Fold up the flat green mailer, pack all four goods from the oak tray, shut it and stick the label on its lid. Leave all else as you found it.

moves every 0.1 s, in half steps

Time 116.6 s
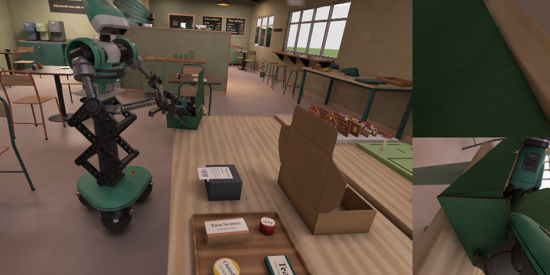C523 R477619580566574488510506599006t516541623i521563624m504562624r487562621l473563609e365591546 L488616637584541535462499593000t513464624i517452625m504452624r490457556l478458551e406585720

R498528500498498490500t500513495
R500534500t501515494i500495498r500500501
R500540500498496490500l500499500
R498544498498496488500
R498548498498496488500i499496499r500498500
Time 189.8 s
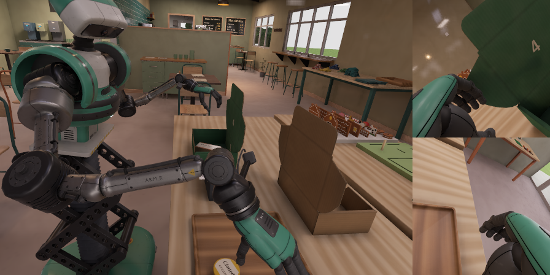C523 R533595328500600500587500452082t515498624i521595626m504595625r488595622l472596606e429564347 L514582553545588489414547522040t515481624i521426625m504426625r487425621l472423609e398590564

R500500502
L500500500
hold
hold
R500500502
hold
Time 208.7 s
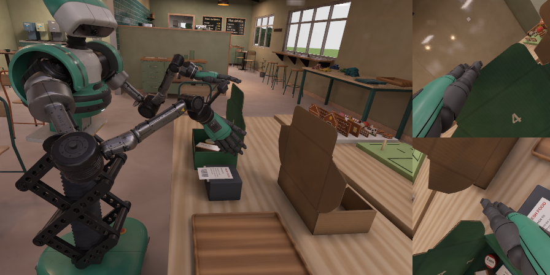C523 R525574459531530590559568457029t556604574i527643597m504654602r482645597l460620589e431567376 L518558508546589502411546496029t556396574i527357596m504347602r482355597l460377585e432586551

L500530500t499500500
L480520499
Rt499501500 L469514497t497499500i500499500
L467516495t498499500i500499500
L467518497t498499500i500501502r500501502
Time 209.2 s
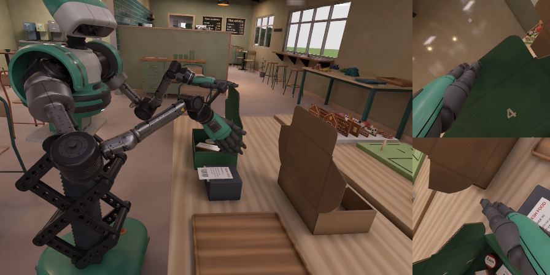C523 R524574459531530590560568457029t556604574i527643597m504654602r482645597l460620589e431567376 L514562508548588502413548496031t554396574i527353593m504346601r482354595l460377585e427590552

L469522497t501500500
Rt501500500 L471528497r501503504
L475532496i500504505m500502503r501505506
L479538497t499500500i500505506m500503504
Rt499500500 L482544499t501501500i500506508r501507508
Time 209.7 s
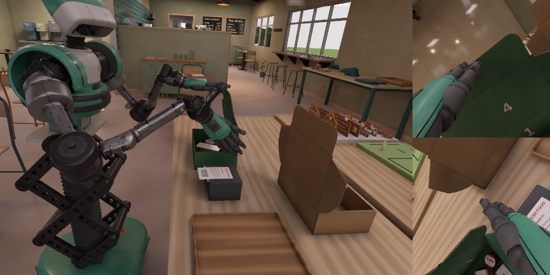C523 R524574459531530590560568457030t557604574i527643597m504654602r482645597l460620589e431567376 L506565507551586502414551496033t555396574i527352590m504343597r482351592l460377585e420594554

L479548497t501500500
Rt499500500 L479554497t501500500i500507509m500506507
Rt499501500 L482562499i500509511m500507508r500507509
L488570498499500518500i500510512m501507509r500508509e473510510
Rt499500500 L493564497499500516500t501500500i499510511m501506507r500508509
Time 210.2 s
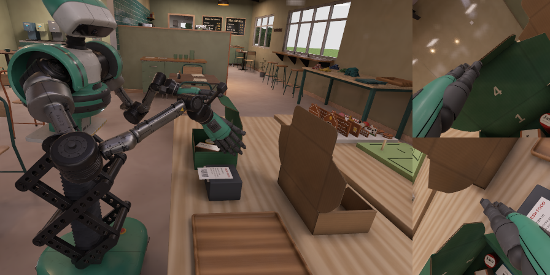C523 R524574459531530590559568457029t556604574i527643597m504654602r482645597l460620589e431567376 L500575506550587502414550496029t556396574i527356596m504348603r482355598l460377585e412597558

Rt501500500 L502554498499500520500i499508508m500501502
Rt500500501 L512546500499500531500m500501501
L523534502499500533500i500504504r501502503
Rt499500500 L529528503500500524500t499500500i500504503m501501501r501502502
R502502500 L516512501499500508500i501496496r501500500
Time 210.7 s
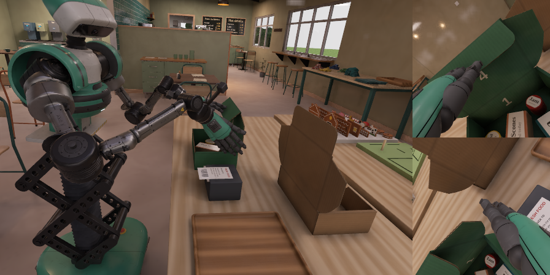C523 R524574459531530590560568457030t557603575i527643597m504654602r482645597l460620589e431567376 L503585507535594502406535495027t557396574i526364605m504343597r483360603l460377585e414597555

L486490498499500492500i501493493m501505506r500498497
L469468497501500482500m501506507r500498498
L480448499501500482500i500496496m501506506r500498498
L496440511494498489500m500505505r500498497
Rt501500500 L502442536478496502500m500501501
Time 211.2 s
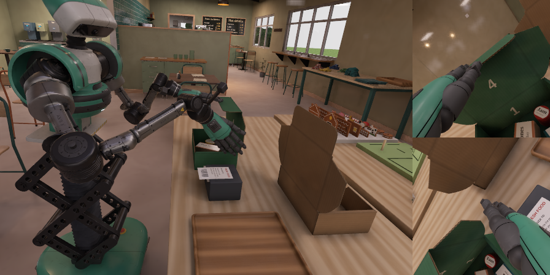C523 R524574459531530590560568457029t555604574i527643597m504654602r482645597l460620589e431567375 L500575507546589501411546494028t556396574i527357597m505350605r483357600l460377585e413597556

L498448563462492512500m499498498r500498497
L489456583450490518500m499497497e494500503
Rt499500500 L484464590444486519500r500499500
Rt500499500 L486472587442484520500
Rt499500500l500502497 L494484576443482522500
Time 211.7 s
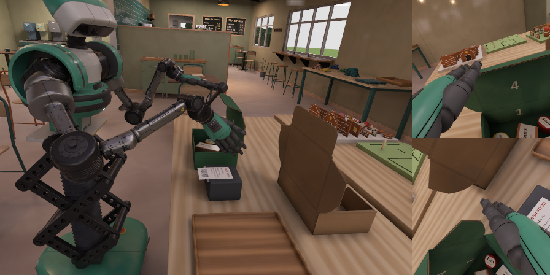C523 R524574459531530590560568457029t555604574i527643597m504654602r482645597l460620588e431566376 L497565526535587466408524469029t556396574i527356597m504347602r483355597l460377585e412598555

L506496560445478521500e506500497
L516506546447474521500e505498503
L521514539449470521500e500498510
L523518531449470521500e498498511
L527522526449468521500e495500509
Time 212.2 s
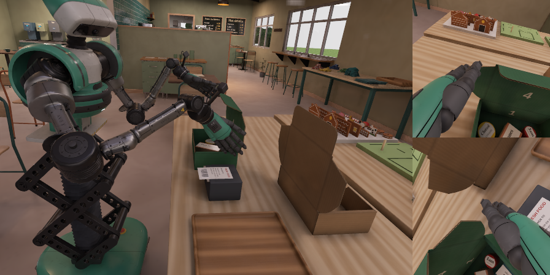C523 R525574459531530590559568457029t555604574i527643597m504654602r482645597l461620589e431567375 L500565536531571436415490448029t556396574i527356597m504347602r483355598l460377585e413597555

L530524521451468520500e496500503
L530526519451468520500e498502498
R511500504 L531526517451468520500e500502498
R537500514500500502500 L539528518451468520500e506500497
R558500523 L556524517457472519500e521492492
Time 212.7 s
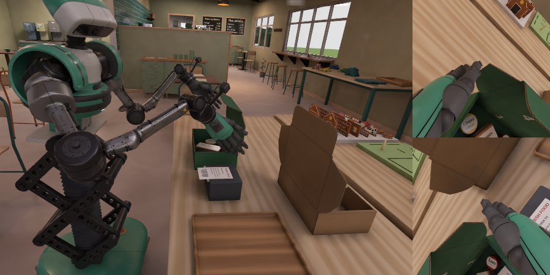C523 R528574460531530590559568457029t555604574i527643597m504654602r482645597l461620589e433567378 L510571541542541419440445441029t556396574i527356597m504347602r483355598l460377585e413597555

R567502525499500504500 L575520514466478516500e538478508
R567502525 L591510509480486511500e551466514
R567500525 L596506506e562458508
R565500526500502502500 L598500504498498502500e569452499
R565500524 L600500502501498504500
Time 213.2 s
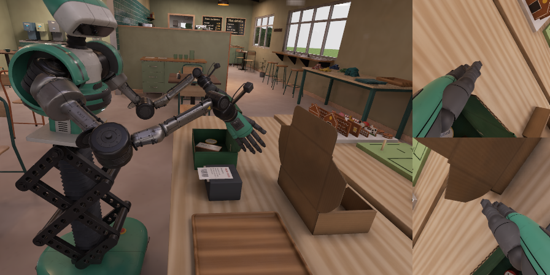C523 R545575466529531590557570457029t555604574i527643597m504654602r482645597l461620589e445565392 L533574543547530417452430447029t556396574i527356597m504347602r483355598l460377585e427588556

R554500519498502502500 L582500503
R530500509 L543498501
hold
hold
hold
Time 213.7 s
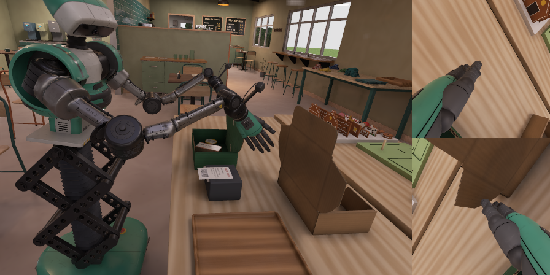C523 R552575469530532590556570457029t555604574i527643597m504654602r482645597l461620588e450563399 L544574543548531418454429447029t556396574i527356597m504347602r483355598l460377585e434582555

L500500500
hold
L502502502
R500500500
hold
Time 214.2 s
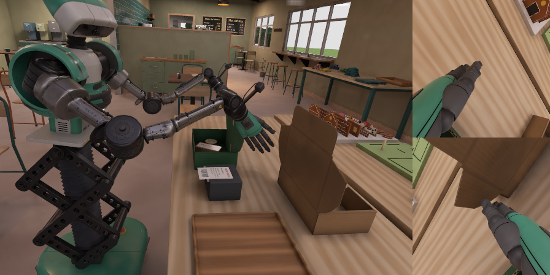C523 R553575469530532590556570456029t555604574i527643597m504654602r482645597l461621588e450563399 L544574543548531418454429446029t556396574i527356597m504347602r483355598l460377585e434582555

hold
L500500500
R500500502 L500500498
R495498517502500498500 L497498484500500498500
R487496533501500494500 L494496466501500494500
R482498535e498504500 L490498461e488514498
R478498526 L485498468e484510513
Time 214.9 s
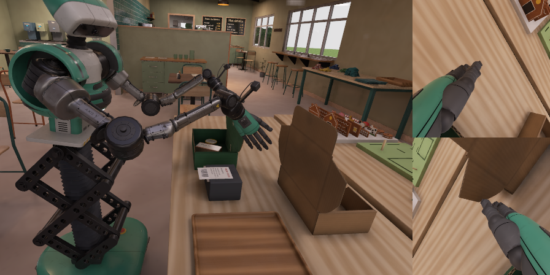C523 R551575474531531590558569457029t555604574i527643597m504654602r482645597l461621588e450564399 L543574538549530418452431446029t556396574i527356597m504347602r483355598l460377585e433584554

R471498521 L476498476e482512513
R461496525l499502498 L468498469
R457492531503500504500 L467494461497500505500
R461488533504502510500l499501498 L470488456495500509500
R476482538501502518500l500501497 L486482454495500517500l501501502
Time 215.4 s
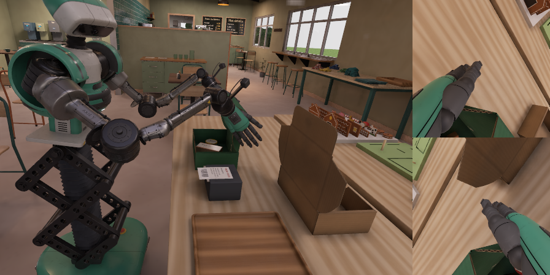C523 R542574479529532590557570457029t555604574i527643597m504654602r482645597l460623585e448565397 L535573532547532418454430446029t556396574i527356597m504347602r483355598l460377584e429587555

R489474544500502526500 L500474453494500525500l501501502
R496472549498500525500l500500499 L509470456496500525500e545458493
R497476545499500518500 L507476458497500519500e535462504
R494482539l500499502 L502484463l500502502e517480503
R489488534500500500500l500497504 L496490466498498498500l500503503
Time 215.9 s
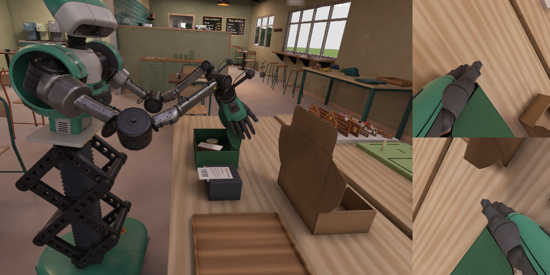C523 R541569489524537590544578456029t555604574i527643597m504654602r483646596l460626580e455560407 L536568521541538417467422448029t556396574i527356597m504347602r483353596l460375583e437579554

R473492523504500485500l501495506 L479494473499500484500
R454496514508500472500t499500500r499496504l501495506 L460498476501502469500t499500501r499504504
R441500512508498464500t499500501r499496505l501495507 L445504477502502463500
R437504512508498462500l501494507e459540450 L443506477500502462500r499505505l501503503
R439508512508498462500l501495506 L446510479500504462500t498500502r499504505l501503504
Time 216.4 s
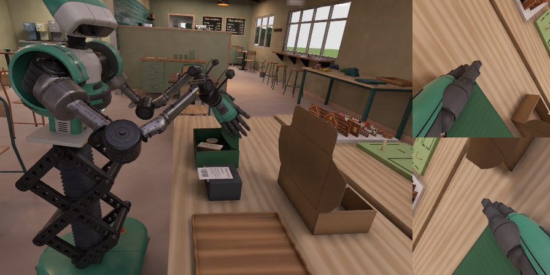C523 R531569489533529590560566456029t555605573i527643597m504654602r483648593l459624583e447567397 L527568519551529419450433445029t556396573i527356597m504347602r482352593l460376584e424591556

R441514512508496462500t500499502r499495507l501497504 L448514478502504461500t498501503r499506507
R443516511508496462500r499494507l501497504 L450518480502504461500r500507508
R445520511508496462500t500499502r499494507 L450522478502504461500r500507508
R445524511510496462500t500499502l502496504 L452524478501504459500r500507509
R447526513510496462500t499499502r499493507 L454526477501504459500r500507509l502502502
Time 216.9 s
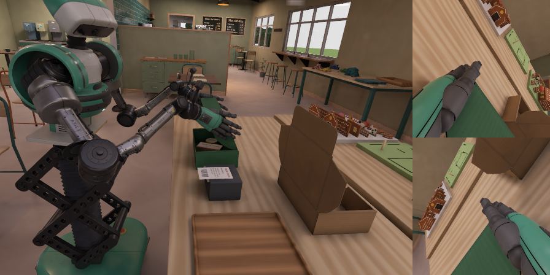C523 R519573488540515590580543458029t557604574i527643597m504654602r483648594l460623585e433578388 L514572518557514419431456443029t555396574i527356597m504347602r481352593l459377585e399602556

R449530512510496464500r499492508l502497504e422570509 L456530479500504462500t499501503r501507508
R451532512510496464500t497500502r498492509l502496505e409580525 L458532479500504462500r501507509
R454534514510496462500t498500502r498493508e397584541 L460536478502504461500r501508509
R458536513510496464500t498500502r497493508l501497504e394578556 L462536480502504461500t499501502
R470526513508496476500r498491510 L475526482500504474500t500501502
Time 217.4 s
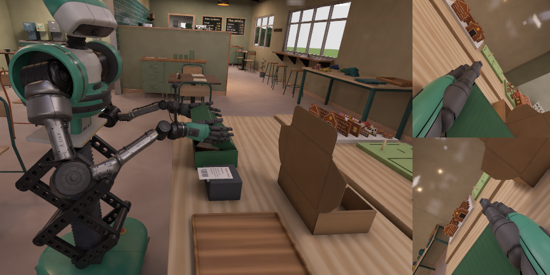C523 R508581487541498591590516459030t557603574i527643597m504654602r483647594l460622586e410595393 L504580517559497419420483442029t556396574i527356597m504347602r481352594l460377585e376603558

R482512515t498500502r498490510 Lt499501502r502509510
Rt498499502r498490511l502496505 Lt499501502r502511512
Rt498500502r498489511l503495505 Lr503512512
Rl503495505 Lr502512513
Rt494502501r498489511l502499501 L499496484r502513513
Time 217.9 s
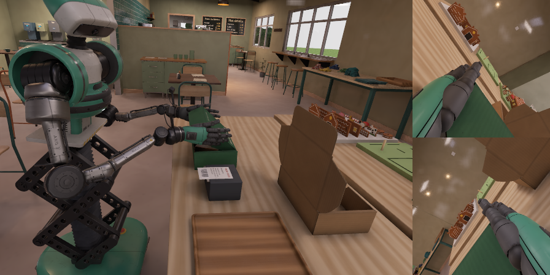C523 R507582486542496591590512459031t558602575i527643597m504654602r483646596l460621588e406598395 L503582517559495419420486442029t555396575i527356597m504347602r482352594l461377585e374603558

Rr498489511l502500499
Rl502499500 Lr502513514
Rt497501501r497489512l502499500 Ll500501502
Rl502498502 Lr503514514
Rr497488512 Lr503515515
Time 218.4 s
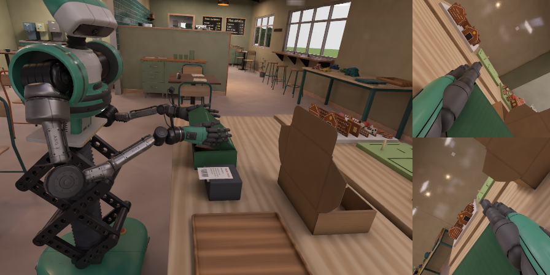C523 R507582486542496591590512459029t556604575i527643597m504654602r482646596l460622585e406598395 L503582517559495420420486442029t555396575i527356597m504347602r482353594l460377586e374603557

Rt496501501l502499502 Ll501504504
R497498519494492499500t498500501 L503494483510506498500t500500501r503516515l500501501
R503490520469490495500t499500500l502498503 L510486484535510500500r503517516
R507488517448486492500r498488511l501498502 L514484486555512501500l500499498e548482559
R505496517440486492500l501499501 L512492484563512502500t500501502r506515513l500501500
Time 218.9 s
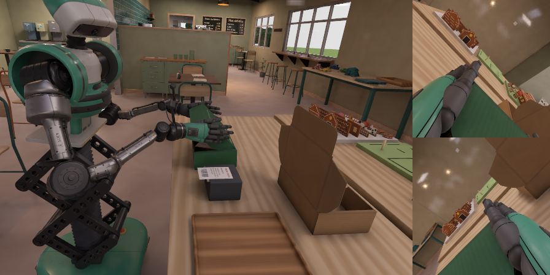C523 R509581486540513591592502460027t552606572i527643597m504654602r480638605l462621587e415590388 L504580518557512419419497442027t553394572i527356597m504347602r483362604l460378587e378601563

R497510519436488492500t502498503r500497503l499501499 L503510481566512505500t501502504r503509508l500500499
R485522523436490492500t504497504r502507494e560446484 L493522481566510507500t502503504r499495497l500499499
R478528524434490491500t506496504r502509492l498502498 L486528478568508507500t507505506r498490492
R478536524430490491500t513493504r502508492l499501499 L486534476570508507500t512507507r497490491
R480538526428490494500t515492505r501505495 L488534476574510508500t515508508r498493493
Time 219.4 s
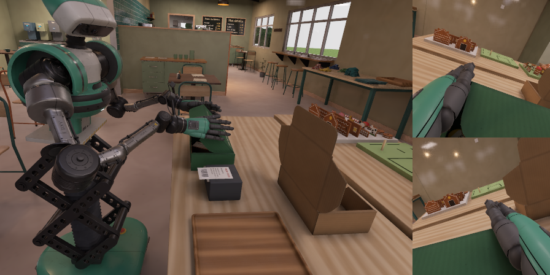C523 R507586484536550579593480470026t549607573i527644597m504654602r482641601l460623585e427576380 L502586519551550430415518450024t544391571i526356597m504347602r484362605l460377585e384595575

R491534508428494494500t506497501 L493530493574508508500t514508506r499494494
R494528491428496492500t500501500e543472515 L492528511572506508500t504502501e540476532
R492526487430494491500m500500501 L488524516570506509500t502500498e539474530
R493520493440494494500 L486518510564514506500m501500500e535470531
R496512501465496498500t499500500m500499501 L484502503549530502500t501500499m502500500r500500499
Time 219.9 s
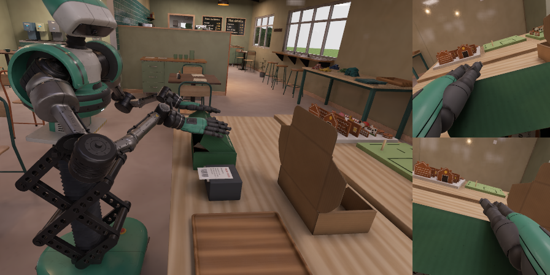C523 R505595480538585537592462493030t556604574i527644597m504654602r482645598l460623585e436570384 L499594522544586473411538476030t556397575i527356597m504347602r482355598l460377585e393589582

Rt499500500 L482490501535544502500t500499499
L475486498523552502500
Rt499501500 L473490496512554502500
R500502500498500500500t501500500 L473496496507556503500m499500500
R495492497498494500500t499500500 L473498496503556506500t500501500r500500501
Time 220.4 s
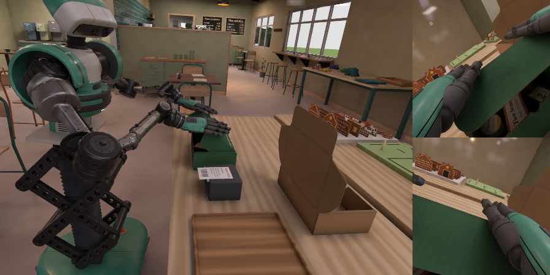C523 R505596480538587532592461495029t555604574i527644597m504653602r482645598l460623585e437570384 L493593521532591474411538525029t556396574i527356597m505347602r482355597l460377585e394571598

R488474490498484500500t500500501 L473498496503556506500
R474460480500474502500 L477498498501550504500t499500500
R453458471506466509500 L483506497499538504500
R435462462509460517500 L487512496498524502500r500500499
R422468456512456522500 Li501502502
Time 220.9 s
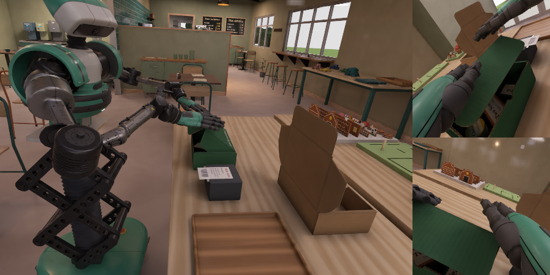C523 R496588475524588541593467517029t555604575i527644597m504653602r482645598l460623585e430560371 L487594520517593466425534557030t555396574i525355595m504347602r482355598l460377585e396558604

R416472457513456528500 Li502502502r500500499
R417474461511460531500 Li502502503
R422472472508466535500 Li503502503
R430472493503472542500 Li503503503
R439472514496478547500
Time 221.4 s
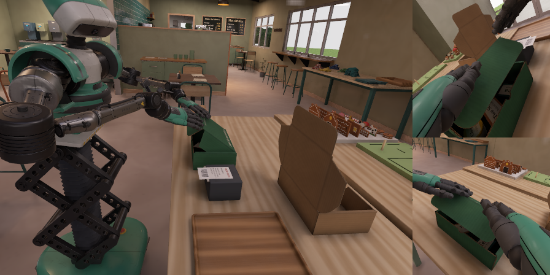C523 R473581468484585550589491545029t555604575i527644597m504653602r482645598l460623585e417544359 L487594520517592466426535557029t555396574i526356596m504347602r482355597l460377585e395558604

R446476527490484550500
R448476531488486551500e560500535
R449476533486488549500
R458482527486490541500
R478490514 Li501502503
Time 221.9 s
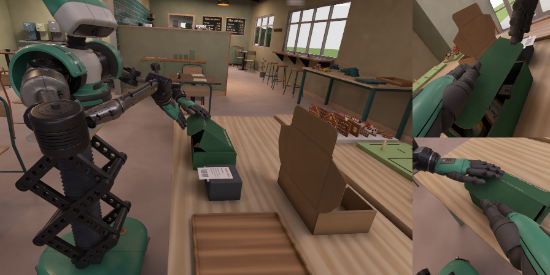C523 R460575474446575539579529553029t555604575i527644597m504653602r482645598l460623585e431545367 L487594520517592466426535557029t555396574i527356596m504347602r482355597l460377585e396558604

R494496503
hold
R500500500500500500500 Li500502502
hold
R509504517498506502500 L498504500
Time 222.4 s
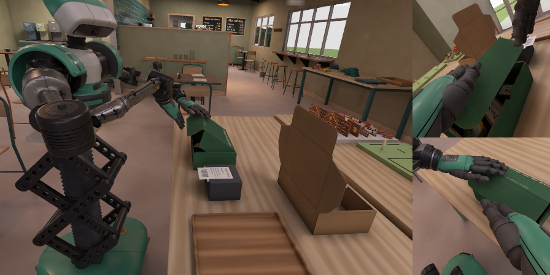C523 R458574475442572537577535554029t555604575i527644597m504653602r482645598l460623585e432545368 L487594520517592466426535557029t555396574i527357597m504347602r482355597l460377585e396558604

R523512551496520503500 L496508499
R531526564494524503500 L492512499
R527538542 L492512499
R521544515500506500500 L494510499
R514536502r500501499 L494508499
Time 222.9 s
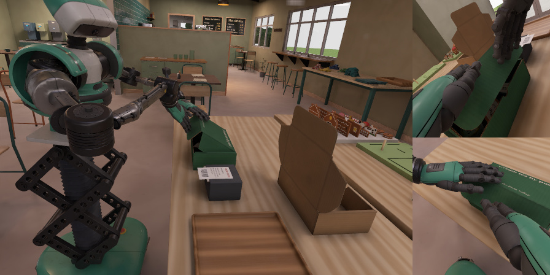C523 R464581486445572542582538543029t555604575i527644597m504653602r483645598l460623585e440549375 L485597520516592466426535558029t555396574i528357597m504347602r482355597l460377585e395558604

R512530498 L494506499
R514526500r499500499 L496506499i499502502
R519524503r498499500 L498506500
R525522504m500501499r498500499 L498506500i500501501
R523522502m499502498 L496508501
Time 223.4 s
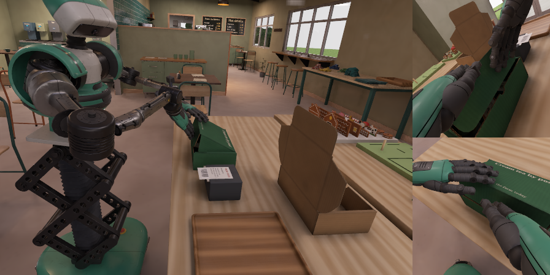C523 R469588486445572543582537543028t555604575i527644597m505651604r482644598l460623585e440552377 L484599520516593466426534558028t555396574i527358598m504347602r482355597l460377585e394558604

R511520502m499503497 L494514499
R500518500m498503496 L489518498
R494520499 L488524498i499500500
R485514494 L488526498
R469500487m498504495 L490528500502500500500i500501501
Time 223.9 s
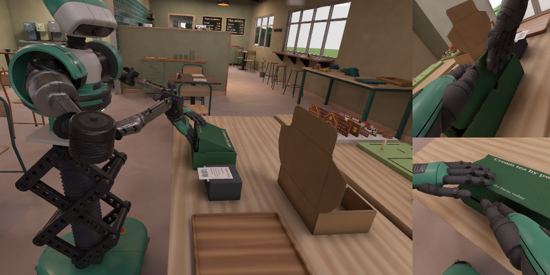C523 R468593486445572542582537543028t555604575i527644597m505652604r482645597l460623585e439554376 L482603520517592466426535557030t555396574i526356596m504347602r482355597l460377585e392558604

R458484479m498503496e477482471 L492528499502500498500
R456474469m500501499 L494526499501500496500i501502503
R467474471m501499501 L496520499501500496500
R481484483m501499502 L498512500i501503504
L500504500502502500500i501502503m501500501
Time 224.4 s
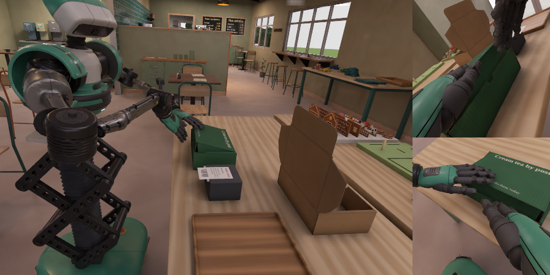C523 R459589480446572543583537542030t555604575i527644597m504654601r482645597l460623585e433550369 L481609520520592466427537557030t555396574i526355596m504346601r482355597l460377585e391559604

hold
Li501501502
Li501503504
R500500500 Li501503503m500501500
R501498496 L500504500502500500500
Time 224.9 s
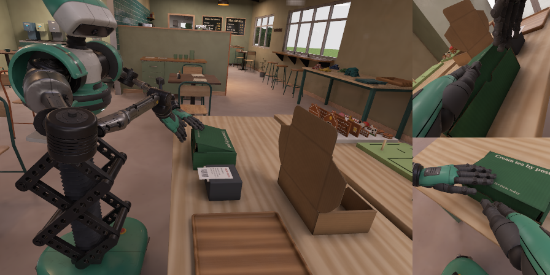C523 R459589480445572543582537543029t555604575i527644597m504654602r482645597l460623585e433550369 L481609520520592466427537558029t555396574i527356597m505347603r482355597l460377585e391559604

R509476456 L500514500501500496500m500502502
R516450410 L498526498501500492500m499499498
R521438383495502497500 L498534498502500489500m499498497
R525442382490502491500 L498534498503500491500i500501500m499498496
R534464409480504479500 L498532500503500495500i500502502m499499497
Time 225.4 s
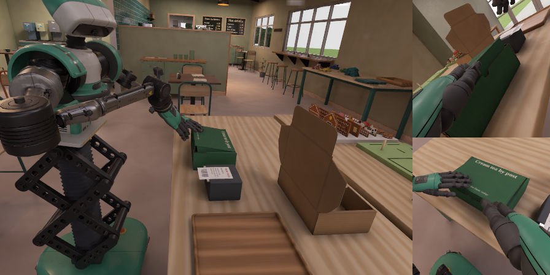C523 R464577456450577540585535539029t555604575i527644597m504654602r482645597l460623585e419541359 L481614519528590466431544558031t555396574i527355594m504345600r482355596l460377585e389562603

R541488441470508468500 L498532500504500499500m500503502r500501501
R542504463465510461500 L498534500504500501500i501503503m500504502r500501502l500501501
R540510471463512459500 L496538501505502503500i501504505m501504503
R539512475463512459500 L496540501505502505500i501507508m501503501r500502502
R540512475463512459500 L494540503507500507500i501509511m501502501r501504505l500502503
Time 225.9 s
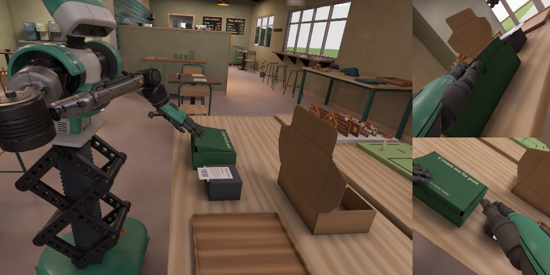C523 R475579445483597516597513522029t555604575i527644597m504654602r482645597l460623585e417539358 L482616519535587466434549557033t555396574i526351589m504344596r482352593l460374581e388564602

R540514475463512458500r501500500 L494538501i501510512m501503503r501505506
R541516477463512458500 L494534501i501511513m501504504r501504505l500503504
R541516479463510459500e526510512 L492510501i501512514m501505505r501505506l500505506
R541516477463510461500 L493484505504502513500i502513515m501505506r501505507l500505506
R535514480468510465500 L498470523506506511500i502513515m501505506r501506507l500505506
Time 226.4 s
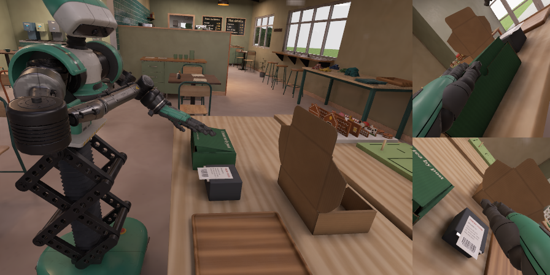C523 R487583437518597482598484513029t555604575i527644597m504654602r483645597l460623585e423541361 L481614520532589467433546559030t555396574i527355595m505347600r482355598l460378586e388563603

R528512483472508468500 L501468544508508509500i502511512m501504506r501505506l501504505
R526510484475508470500 L504468562507508507500i500509509r500500499l501500500
R526510484475508472500 L505474570507510505500i498506505m500500502r500497497l500498498
R526512484475508474500 L506478572507512505500i498505504m499499500r499497496l500497497
R524512486477508473500 L506480574505512505500i499495495m499498498
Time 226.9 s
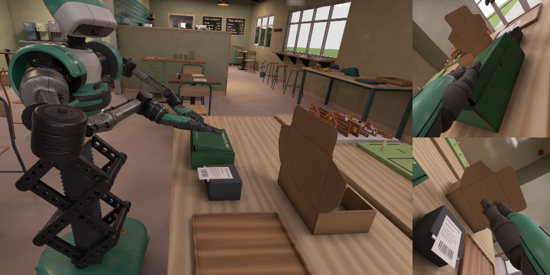C523 R494585432539583460592462512029t555604575i527644597m504654602r483645597l460623585e429547366 L482607537525592470437539567023t555396574i527366606m505349604r482356598l460377585e389546608

R516508489485504482500 L506478588507514505500i499493494m500498498
L509476602509518505500i500493493m500498498
R502500498498500498500 L508474608509518505500i500495495
R500500500 L507474604509518505500l500500499
L505482568
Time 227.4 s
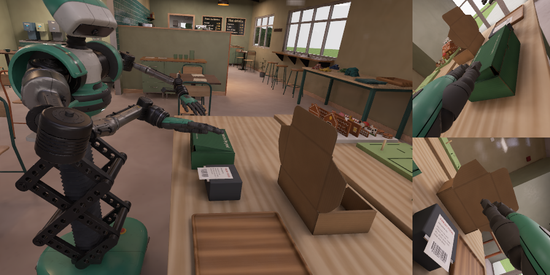C523 R496585431543578455590457513029t555604575i527644597m504654602r483645597l460623585e430549367 L484601563518595474447532578029t555396574i527357597m504346602r482355597l460377585e387538609

L502494526502504502500l500500499
Ll499500500
Ll500500501
hold
hold
